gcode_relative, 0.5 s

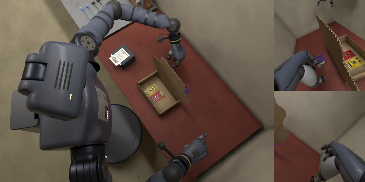R 494 -186 244, 37 20 -91, 80 42 42, 72, tips 15 -12 123, 15 105 124, 6 44 75, -10 40 66, -21 39 60. L 488 266 157, -22 -10 -97, -49 87 3, 12, tips 15 -27 125, 16 -66 125, 6 -43 75, -10 -40 66, -21 -39 60. Base. Camera 251 -186 1115, 1 31 -95, 99 -15 -4

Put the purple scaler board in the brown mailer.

T1 G91 G1 X0.0 Y0.0 Z0.0 A0.0 B0.0 C0.0 S72.0
T2 G91 G1 X41.2 Y-66.2 Z-82.2 A-7.3 B5.0 C2.7 S13.3
